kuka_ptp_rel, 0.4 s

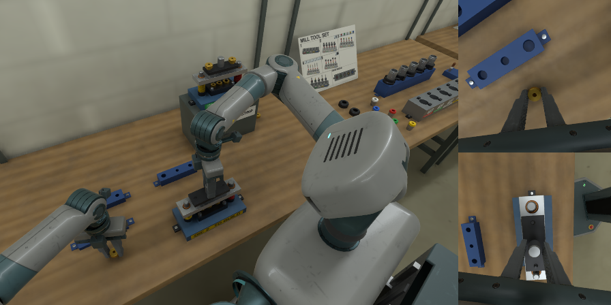R joints 98 21 -89 125 -82 89 38, 432 -31 146, 0 -1 -100, -91 41 0, 34. L joints 90 55 -102 121 84 -80 31, 511 284 20, 0 0 -100, -57 -82 0, 28. Torso joints 694. Base. Camera 29 303 862, 48 -49 -72, -68 -73 5

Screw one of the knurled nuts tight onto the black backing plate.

R: PTP_REL {A1 5.57, A2 2.59, A3 3.44, A4 -0.83, A5 7.56, A6 2.17, A7 0.77}
L: PTP_REL {A1 4.47, A2 -4.06, A3 3.10, A4 3.07, A5 5.50, A6 -4.09, A7 15.50}
L: GRIP(0.0)
SET_torso({t1 1.2})
